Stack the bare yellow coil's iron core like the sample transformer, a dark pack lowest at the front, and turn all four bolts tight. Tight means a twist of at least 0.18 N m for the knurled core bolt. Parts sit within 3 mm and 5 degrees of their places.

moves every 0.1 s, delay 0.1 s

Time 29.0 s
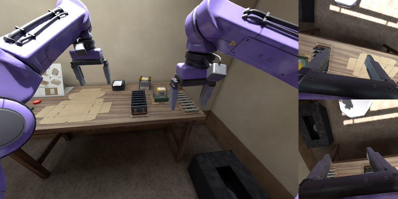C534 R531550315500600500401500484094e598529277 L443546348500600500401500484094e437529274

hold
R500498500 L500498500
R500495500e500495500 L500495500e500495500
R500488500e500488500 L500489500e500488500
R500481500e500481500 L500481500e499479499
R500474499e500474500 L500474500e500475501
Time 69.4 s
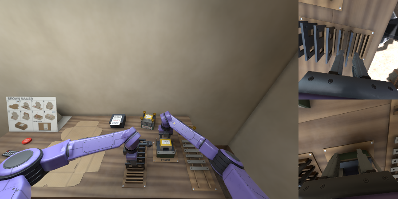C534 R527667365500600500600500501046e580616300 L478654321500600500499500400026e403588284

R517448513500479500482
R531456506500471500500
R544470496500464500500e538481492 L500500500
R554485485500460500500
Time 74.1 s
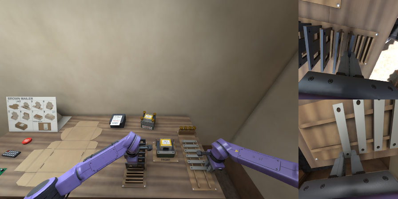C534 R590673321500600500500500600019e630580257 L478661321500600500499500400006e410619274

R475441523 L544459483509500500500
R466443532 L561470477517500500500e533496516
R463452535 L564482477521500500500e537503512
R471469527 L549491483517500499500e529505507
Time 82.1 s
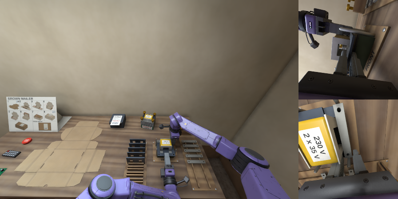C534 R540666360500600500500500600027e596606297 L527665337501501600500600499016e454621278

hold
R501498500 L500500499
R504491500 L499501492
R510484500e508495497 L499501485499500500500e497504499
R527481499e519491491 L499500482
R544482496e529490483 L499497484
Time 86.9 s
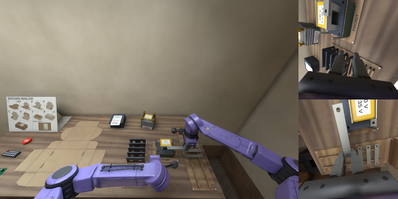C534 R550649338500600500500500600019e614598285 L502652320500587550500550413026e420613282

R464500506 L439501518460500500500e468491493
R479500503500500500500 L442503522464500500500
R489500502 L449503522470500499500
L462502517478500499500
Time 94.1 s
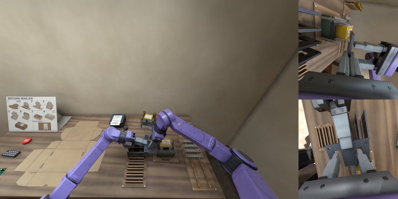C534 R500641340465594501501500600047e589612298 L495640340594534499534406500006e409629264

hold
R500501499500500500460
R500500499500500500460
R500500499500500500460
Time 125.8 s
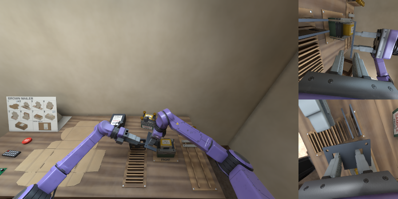C534 R504642347470595504526504596038e587613299 L483638342589545490543411483026e401616270

R524497536493544492500 L493509511522532523500
R524498535492544492500e486491510 L493509512523532523500
R525500535492544492500 L493509513523532523500
R527503534492544492500 L493510514523532523500
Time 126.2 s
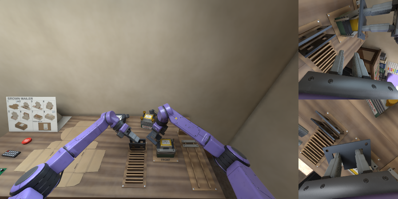C534 R510642357480598508566507575038e584610302 L481640345571567476550429450026e407604281

R529508534493543492500 L494511513523531523500
R530513534493543492500 L495512513523532523500
R532518533493543492500 L495513512523532523500
R529525527493539493500 L496515510522532523500
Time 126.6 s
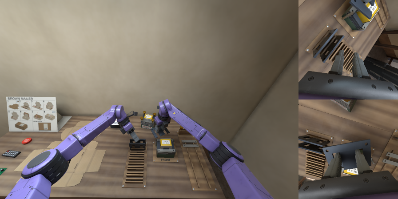C534 R519644368491599505592506538038e579608305 L479644349545586475542456421026e415594288

R524535519495530494500 L497518509522532522500
R515538509497520496500 L499519507521530521500
R509534502 L500519505519527519500
R503523499 L501515503516521515500
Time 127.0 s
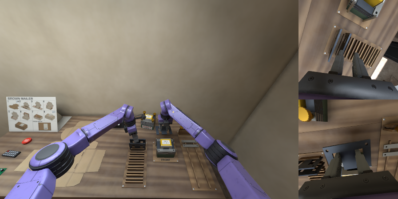C534 R527655375499600500600501502038e574609305 L478650352514598488516486402026e421588291

R501512498 L501511502512516511500
L501507501508510507500
hold
hold
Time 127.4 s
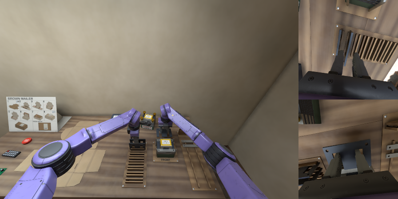C534 R527659375500600500600500500038e574610305 L478653353502600499501499400026e422587291

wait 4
L500499499
R500499500
hold
hold
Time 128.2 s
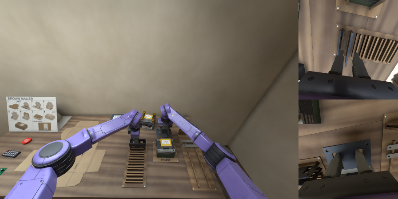C534 R527660375500600500600500500038e574610305 L478654353500600500499500400026e422587291

R500500496
R500501492
R500502486500501500500
R500501481
R499501474
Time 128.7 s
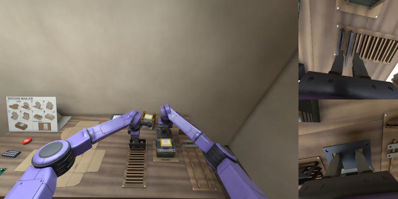C534 R527660373500600501600500500038e575611304 L478654353500600500499500400026e422587291

R500500471
R499500470
R500500473
R500501480
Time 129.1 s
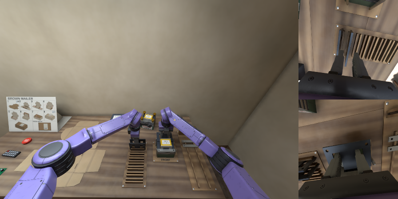C534 R527660365500600501600500499038e582614300 L478654353500600500499500400026e422587291

R500501488500500500510
R500501494500500500508
hold
hold
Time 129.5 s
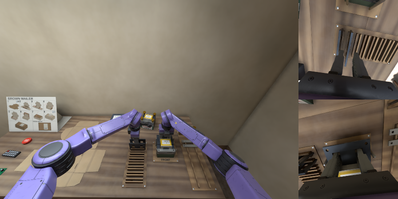C534 R527661361500600501600500499047e584615299 L478654353500600500499500400026e422587291

R500499499
R500493499499500500500
R500488501
R500487509
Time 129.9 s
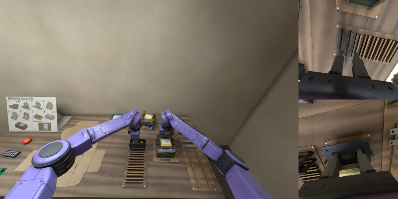C534 R527660361500600500600500499046e584614299 L478654353500600500499500400026e422587291

R500491519
R500497534
R500502544
R500509539
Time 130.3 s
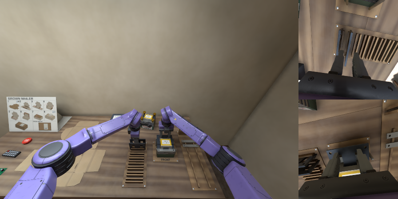C534 R527658367500600500600500499046e581612302 L478653353500600501499501400026e422587291

R500514526 L500500500
R500513506
R500509491
R500504480
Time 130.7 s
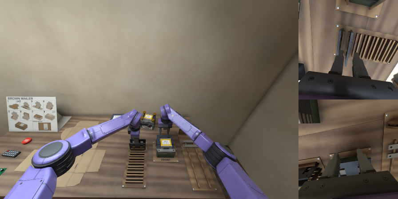C534 R527661374500600500600500499046e575611305 L479654353500600500499500400026e422587291

R500501476
R500501477
R500500481
R500500487
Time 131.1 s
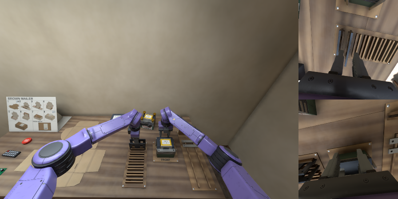C534 R527662368500600501600500499046e579613302 L479654353500600500499500400026e422587291

R500500490
hold
hold
hold
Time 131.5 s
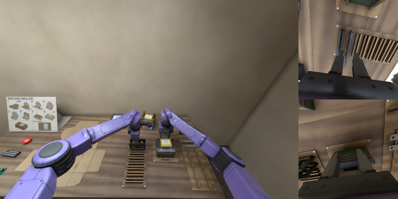C534 R527662365500600501600500499046e581613301 L479654353500600500499500400026e422587291

hold
R501490504499496500500
R504479510499491500500
R515470513500481500500e505481508
R528468512500472500482
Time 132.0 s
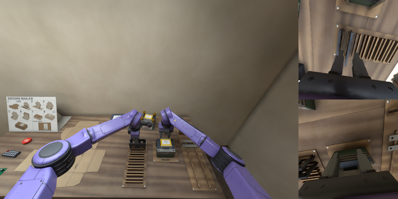C534 R527660366500600500600500502046e581612302 L479654353500600500499500400026e422587291

R542475505500464500500
R552484497500460500500
R558492490500458500500
R559497487500458500500
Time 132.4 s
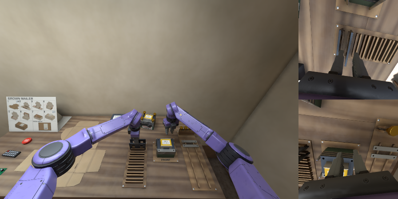C534 R539652368500600500593500538028e592605301 L479654353500600500499500400026e422587291

R559502485500457500500
R557507485499457500500e541490474
R555513486499457500500e536494473
R553518486499457500500
